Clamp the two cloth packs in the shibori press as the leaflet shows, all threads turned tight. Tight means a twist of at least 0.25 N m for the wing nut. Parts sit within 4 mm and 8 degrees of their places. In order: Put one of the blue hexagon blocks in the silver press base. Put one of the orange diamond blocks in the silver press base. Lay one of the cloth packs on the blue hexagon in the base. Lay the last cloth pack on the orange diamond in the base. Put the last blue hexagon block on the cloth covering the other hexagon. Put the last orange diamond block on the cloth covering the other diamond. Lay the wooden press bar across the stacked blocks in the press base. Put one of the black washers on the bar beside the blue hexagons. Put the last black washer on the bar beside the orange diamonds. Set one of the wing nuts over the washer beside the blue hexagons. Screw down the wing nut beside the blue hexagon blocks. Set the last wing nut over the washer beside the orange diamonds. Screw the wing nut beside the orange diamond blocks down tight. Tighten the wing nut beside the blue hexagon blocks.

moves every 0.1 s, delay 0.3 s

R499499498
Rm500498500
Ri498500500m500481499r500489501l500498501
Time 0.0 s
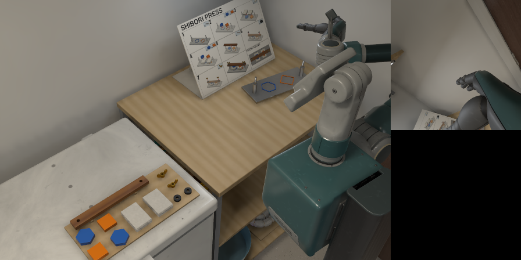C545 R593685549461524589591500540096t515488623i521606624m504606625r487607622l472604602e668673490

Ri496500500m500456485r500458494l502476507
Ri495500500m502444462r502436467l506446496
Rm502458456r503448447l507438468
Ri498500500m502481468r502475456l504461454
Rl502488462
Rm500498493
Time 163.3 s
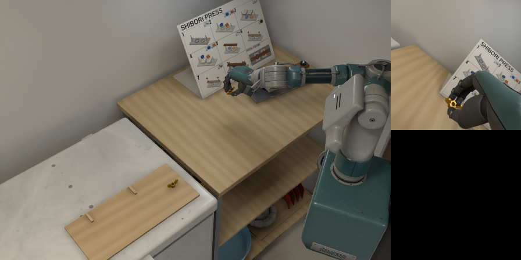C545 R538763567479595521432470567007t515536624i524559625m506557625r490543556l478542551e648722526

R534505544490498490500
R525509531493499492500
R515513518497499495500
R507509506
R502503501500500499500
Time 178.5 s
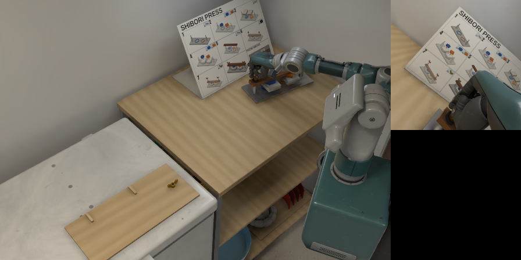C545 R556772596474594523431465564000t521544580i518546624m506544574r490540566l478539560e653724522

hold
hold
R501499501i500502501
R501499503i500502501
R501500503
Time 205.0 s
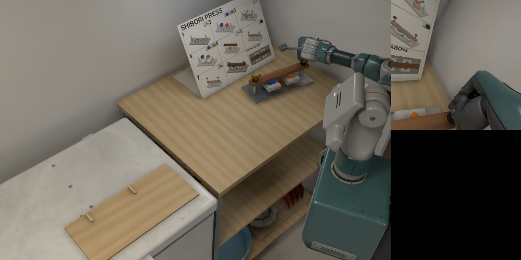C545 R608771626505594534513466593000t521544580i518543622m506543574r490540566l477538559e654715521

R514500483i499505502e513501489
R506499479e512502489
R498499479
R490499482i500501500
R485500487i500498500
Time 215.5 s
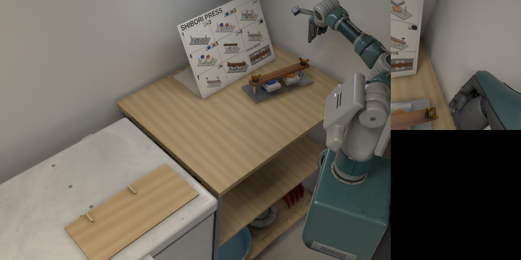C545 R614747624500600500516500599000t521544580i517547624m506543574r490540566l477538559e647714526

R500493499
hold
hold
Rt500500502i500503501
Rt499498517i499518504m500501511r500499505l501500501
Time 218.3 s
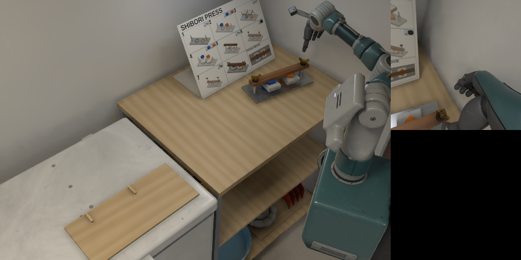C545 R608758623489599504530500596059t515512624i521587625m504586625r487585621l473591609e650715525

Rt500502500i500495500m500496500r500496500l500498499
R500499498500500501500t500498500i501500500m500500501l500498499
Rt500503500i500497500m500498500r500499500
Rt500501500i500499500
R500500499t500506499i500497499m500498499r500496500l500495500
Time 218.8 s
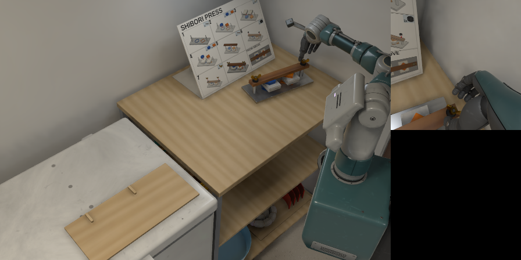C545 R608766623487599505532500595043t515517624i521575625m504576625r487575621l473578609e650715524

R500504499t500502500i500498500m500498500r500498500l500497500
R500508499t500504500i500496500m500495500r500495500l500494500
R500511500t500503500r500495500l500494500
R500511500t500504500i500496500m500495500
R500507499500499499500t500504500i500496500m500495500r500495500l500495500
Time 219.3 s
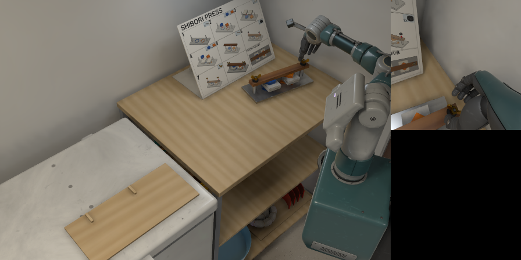C545 R608768623486599505532500595036t515521624i521572625m504573625r487572621l472573609e650715525

Ri500496500m500495500r500495500l500495500
Rt500504500i500496500m500495500r500495500
Rt500504500i500496500m500495500r500495500l500496500
Rt500504500i500496500m500495500r500495500l500496500
Rt500504500i500496500m500495500r500495500l500496500
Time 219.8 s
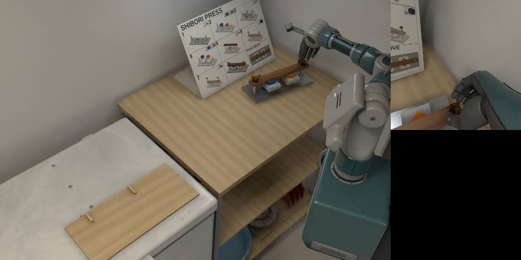C545 R608771624487599504531500595024t515526624i521566625m504565625r487564621l472564609e649715525

Rt500504500i500496500m500495500r500495500l500496500
R499500499500501500500t500504500i500496500m500500499r500495500l500496500
R500500499500506500500t500504500i500496500m500501499r500495500l500496500
R500500499500513500500t500504500i500495500r500495500l500495500
R500499499500519501500t499504500i500495500r500500499
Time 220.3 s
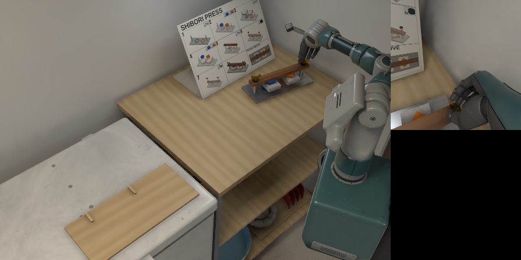C545 R608771624487599504532500595013t515532624i521560625m504560626r487556622l472558609e649715525

R500500500500523501500t499504500i500495500r500500499
R501500500500525500500t500505500i500495500m500501500l501499500
R501500500500526500500t501511496i500495498m500498499r501497499l501501500
R502500499499527500500t504527488i499488494m500493498r501494498
R502501499499527500500t506539478i499483490m501489496r501492497
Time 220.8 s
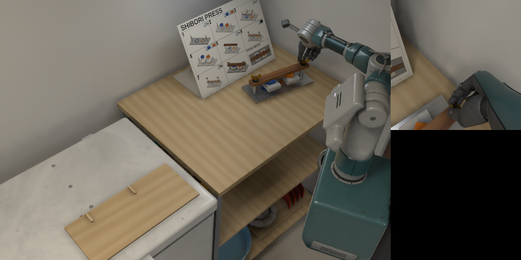C545 R608771625489599509561500579007t514535625i521553626m504561625r487559623l472553609e644715529

R502500500499527500500t506539477i499482490m501489495r501491496
R503500499500527500500t507538478m501489495
R503500498500528500500i500481490
R504500498500528500500
R504500498499527501500
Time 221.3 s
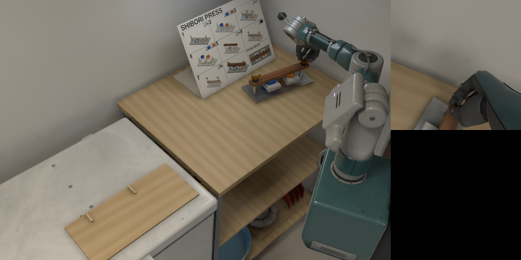C545 R609771626494599513590500543001t513539623i520550624m505560624r487560622l473554609e631718535

R503500498500525501500
R503501497500522501500i499483491m499489495r501490496
R503501496500518500500
R503501496500511500500
Rt510539478i498486493r501489496
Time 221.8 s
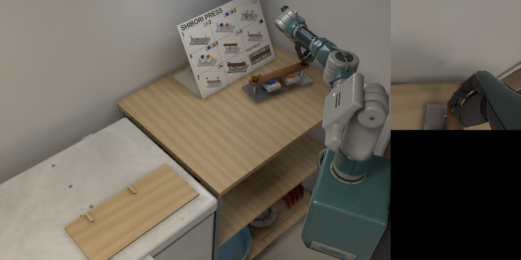C545 R610771626500599514600500501001t512539624i520549624m505560624r487561623l473555609e613721539

hold
hold
R502501496500500501500t505522492i498494497m500494498r500494498
R502500496500499501500t499500500i499500500m500499500r499500500
R502500496500499501500t500499500i500501500m500501500r500501500l500501500
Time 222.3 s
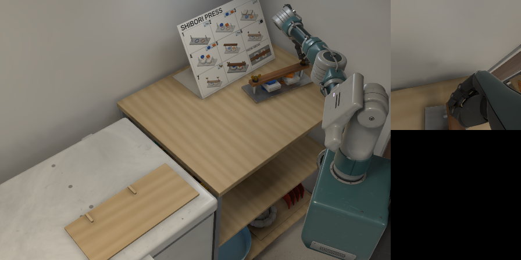C545 R610771626502599514600499493001t512538624i522547623m504561624r488562623l473555609e608721540

R502500496500499500500t500499499i501502499m500502500r500502500l500502500
Rt500500499i501503500m500503500r500503500l500503500
R501498497t500499499i500503500m500503500r500503500l500504500
R501494497500501501500t502492500i500513502m500509501r500507499l498512500
R501490497500502501500t503485500i500519502m500514501r500510499l500512501
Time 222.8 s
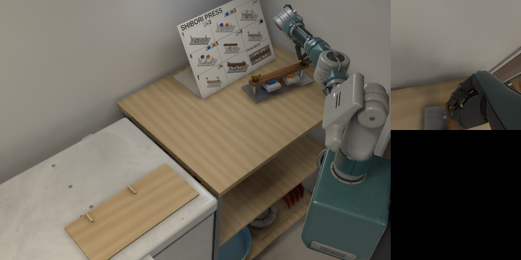C545 R611771626501599514600499495007t511534624i522549623m504562624r488565623l473556609e610721539

R500488497500502500500t503485501i500520502m500514501r500510499l498515500
R500488497500502500500t502491500i499513501m500508500r500505500l501511500
R500491497t501498500m500501500r500501500
Ri499503500m500497500r500499500
Rm500496500
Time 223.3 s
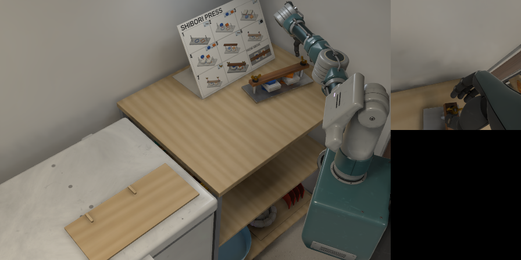C545 R611767626501599514600500492041t514519624i522571625m504578625r488576622l471574609e608720540

Ri500501500
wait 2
R501499496
R501499495
hold
R502499496
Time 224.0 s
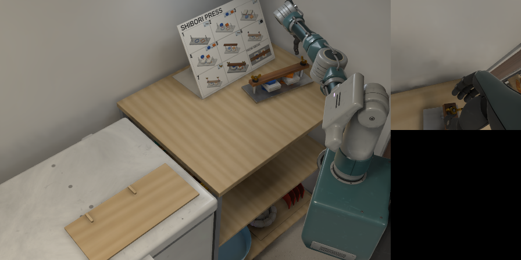C545 R611766626501599514600500491040t515519624i521574626m504574625r488575622l472577609e607719540

hold
hold
R497492495500494500500
R492485493500488500500
R484484488499479500500
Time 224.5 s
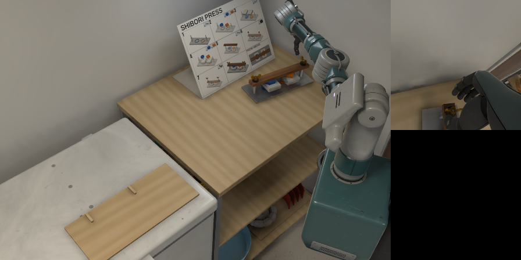C545 R611766626501599514600500491040t515519624i521574626m504574625r488575622l472577609e609719540

R476489483498472499500
R469494479498467499500
R466497479498466499500
R465499478498465499500
R464500479498464499500
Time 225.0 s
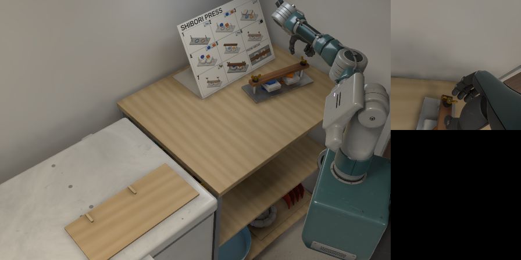C545 R601761620498599511595499531040t515519624i521574626m504574625r488575622l472577609e625718536

R465501479498464498500
R465502479499465498500
R466503479499465498500
R466504479499465498500
R466505480500465498500
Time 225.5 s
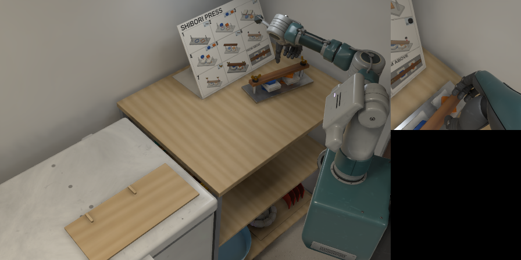C545 R582762609496600505558498581040t515519624i521574626m504574625r488575622l472577609e635717533

R466506480500465498500
R468506481499466498500
R471506482499469498500
R476505485500475499500
R482503488500481499500
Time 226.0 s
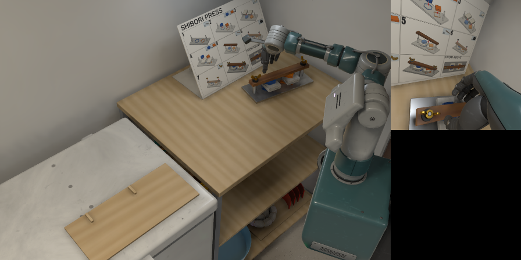C545 R565765599499600501499499600040t515519624i521574626m504574625r488575622l472577609e639716531

R491501493500490500500
hold
hold
hold
R500499498
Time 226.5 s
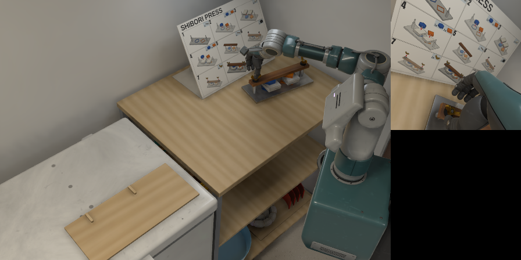C545 R557767595500600500471500596040t515519624i521574626m504574625r488575622l473577609e639716531

hold
Re500504501
hold
hold
hold
R501500498
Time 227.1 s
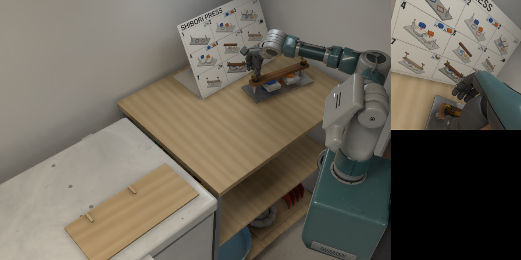C545 R557767595500600500471500596040t515519624i521574626m504574625r488575622l473577609e639717531

hold
hold
R500500499
hold
R500500498500499500500
hold
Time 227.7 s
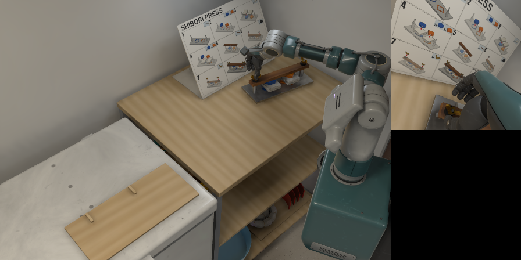C545 R557767595500600500471500596040t515519624i521574626m504574625r488575622l473577609e639717531

hold
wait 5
R500504498500501500500t500503500i500496500m500496500r500496500l500496500
R500508498t500504500i500495500m500495500r500494500l500495500
R500511498t500504500i500495500m500495500
R501509498500501500500t500504500i500494500m500495500r500494500l500495500
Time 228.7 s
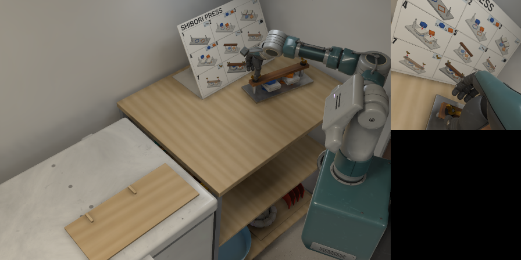C545 R557767595500600500471500596040t515519624i521574626m504574625r488575622l472577609e639717531

R501506498t500504500i500494500m500495500r500494500l500495500
Ri500494500m500495500r500494500l500495500
Rt500504500i500494500m500495500r500494500l500495500
Rt500504500i500494500m500495500r500494500l500495500
Rt500504500i500494500m500495500r500494500l500495500
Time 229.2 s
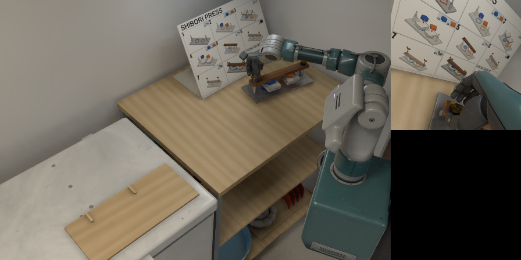C545 R557772594500600500472500596025t515525624i521565626m504566625r488566622l472568609e638717531

R500500499500501500500t500504500i500494500m500495500r500494500l500495500
R500500499500506500500t500504500i500494499m500500499r500494500l500495500
R500500499500512500500t500504500i500494499m500501499r500494500l500495500
R500500499500517500500t500504500i500499499r500499499l500494500
R501500500500520500500t500505500l500494500
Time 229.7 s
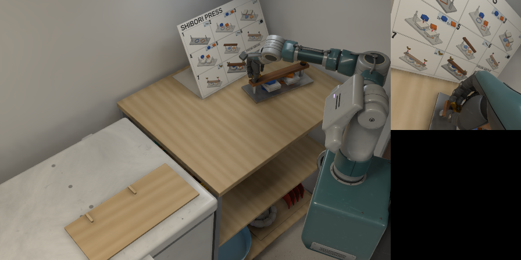C545 R556772595500600500473500596013t515531624i521557626m504560626r488557622l472561609e638717532

R501500500499523500500t500505500i500501500
R501499500499525500500t500505500i500502501l501498500
R502500501500526500500t501508497i500497499m500498499l501502500
R502500501500527500500t503523490i499488495m500493498r501493497
R503500501499527499500t506536480i499481490m500489495r501491496
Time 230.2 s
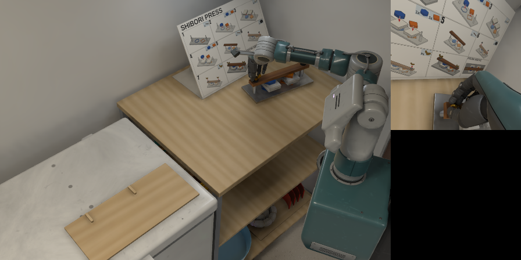C545 R556772596500600500506500600008t515536625i521555625m504562625r487559623l472553609e630719535

R503500500499526499500t506537478i499482491m500488495r501491496
R503499500500526500500m500488495
R504499499500527500500i501481490r501493497
R504499499499527500500t506535480i500480490
R504499499499527500500
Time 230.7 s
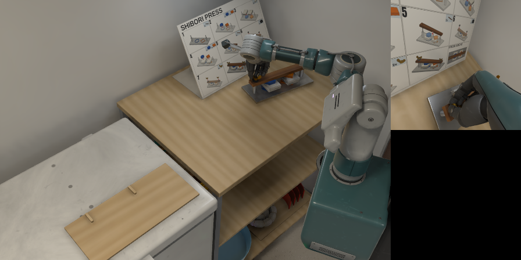C545 R556773597500600500549500587001t515540623i519552624m504561625r488558622l473555609e619722538

R505499498500525500500e477501503
R505500498500523499500i498483491m501487494
R504500497499517499500
R503500497499511500500t507537479i498485492
R503500497499508500500
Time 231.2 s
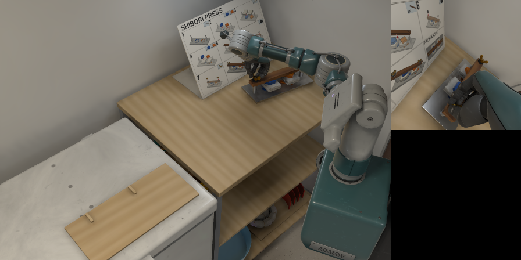C545 R557772599499600500581500558002t514539623i521550623m504562625r488560622l473555609e608723540

R504500496500507500500
R504500496500507500500
R504500496500507500500
hold
hold
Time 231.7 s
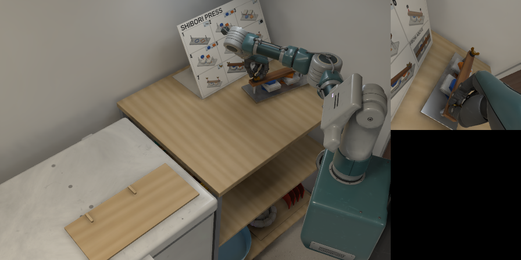C545 R558772599500600500589500545002t514539623i521550623m505561625r488562622l473555609e605723540

R503499496499501500500t506529486i499489495m499490496r500492497
R503499496499499500500t502511497i500496499m500497499r500497499
Rt500499500i500501500m500501500r500501500
R503499496500500500500r500502500l500502500
Rt499499499i500502500m500502500r500502500l500503500
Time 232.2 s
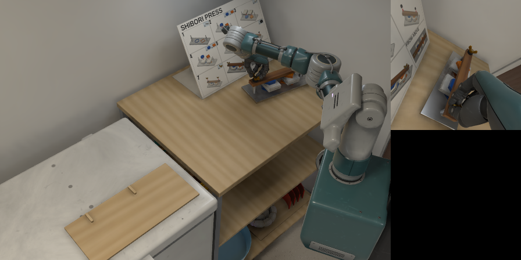C545 R558772599500600500590500543002t514538624i521550624m505562625r488562622l473555609e605723540

R501498498t500499499i500503500m500502500r500502500l500504500
R500495499500501500500t500494499i500508500m500506500r500505500l500507500
R500490499500502500500t501487500i500515501m500511500r500510499l500510500
R500487499500503500500t501484501i500519502m499514500r500510499l500513500
R501487498t501489501i500515501m499509500r499508499l500511500
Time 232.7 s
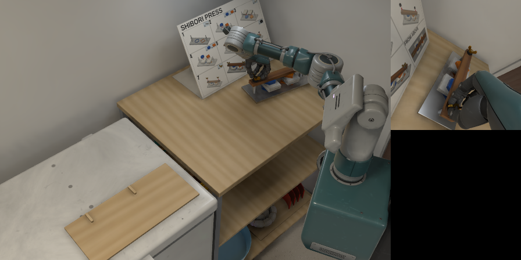C545 R559772598500600500590500544009t514535624i521553624m505564625r488565622l473559609e605723540

R501491498500501500500m499503500r499503500l500510500
Rm500498500
Rm500497500r500499500
Ri500501500
hold
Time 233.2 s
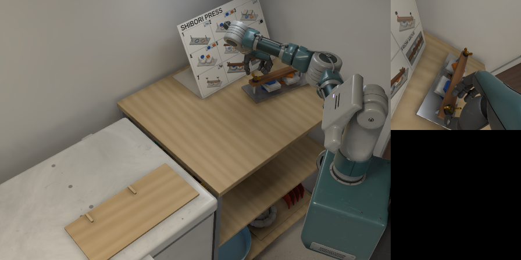C545 R558767598500600500591500541041t515519624i521573625m504577625r487576622l473575610e604722540

hold
R501499499
R501500500
hold
R500499499
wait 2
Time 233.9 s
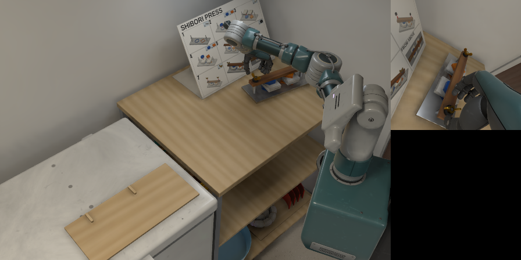C545 R559767599500600500591500541041t515519624i521574625m504575625r487575621l473577610e604722540

R501488498503493500500t500494500i500506500m500506500r500506500l500506500
R501477496506485499500t500489500i500512500m500512500r500512500l500512500
R504468489509478499500t500486500i500514500m500514500r500514500l500513499
R506466482511473498500
R509468473513470498500
R511473465513469498500
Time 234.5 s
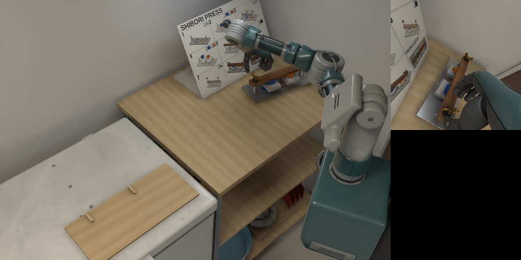C545 R558761598501600505585497553056t515512624i521582625m504583625r487583622l472587610e611721539

R512477460512469498500
R512479459511471498500
R511483464510475499500
R509487472508480499500e536499481
R505493484504489499500
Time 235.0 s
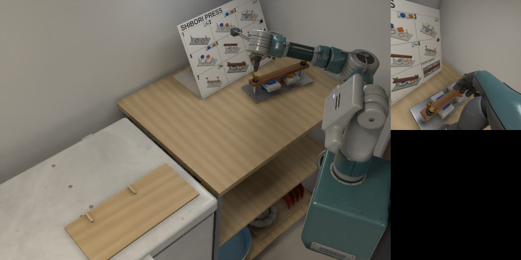C545 R563747584496596526546479586070t515504624i521589625m504589625r487590622l472591609e638717532

R501497493
hold
hold
hold
hold
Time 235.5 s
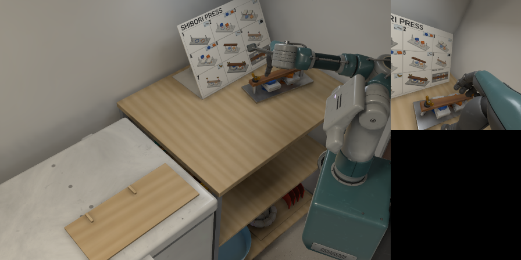C545 R566742574490594533524470592070t515504624i521589625m504589625r487590622l472591609e647717526

hold
hold
hold
hold
hold
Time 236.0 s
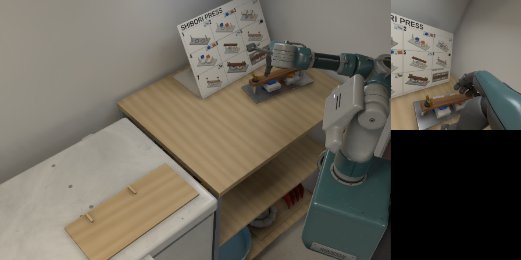C545 R566742574490594533525470592070t515504624i521589625m504589625r487590622l472591609e647717527

hold
hold
hold
hold
hold
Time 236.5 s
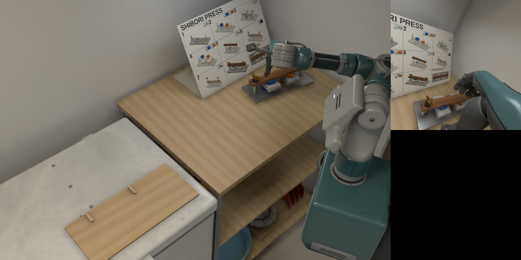C545 R566742574490594533525470592070t515504624i521589625m504589625r487590622l472591609e647717527

done
